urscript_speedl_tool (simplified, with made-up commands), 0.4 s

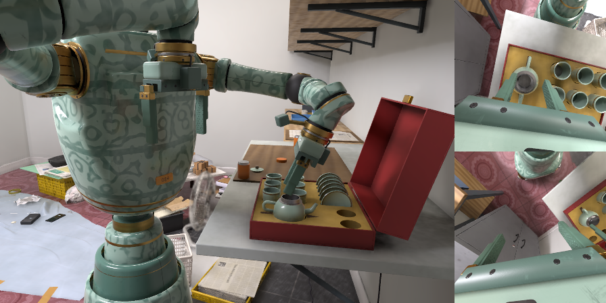R -88 102 591, 0 100 0, 63 0 78, 110. L 147 251 733, -39 92 6, 17 0 99, 53. Base. Camera 362, 0 23 97, 100 -1 0

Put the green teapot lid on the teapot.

right: speedl(in_tool([0.000, 0.000, 0.000, 0.00, 0.00, 0.00]), a=5)
right: rq_move(0)
left: speedl(in_tool([0.028, 0.203, 0.007, 0.09, 0.05, -0.21]), a=5)
left: rq_move(141)
set_base([0.000, 0.000, 0.000])
